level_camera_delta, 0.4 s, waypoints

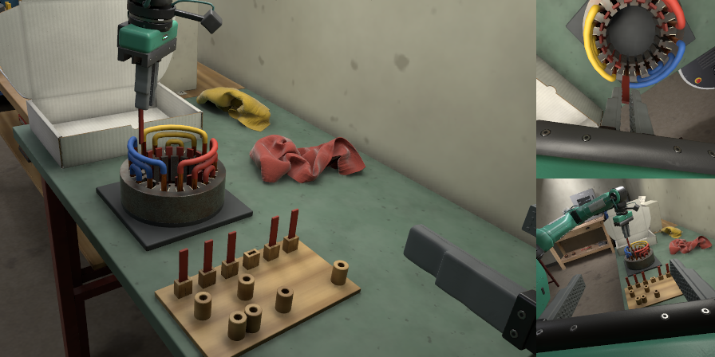R 159 179 272, -51 7 86, 86 12 50, 110. L -169 311 789, -9 100 1, -22 -1 -98, 11. Camera 496, 4 48 87, 100 -9 0

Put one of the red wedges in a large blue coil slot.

R500500500500500500500 L497528500500500500489
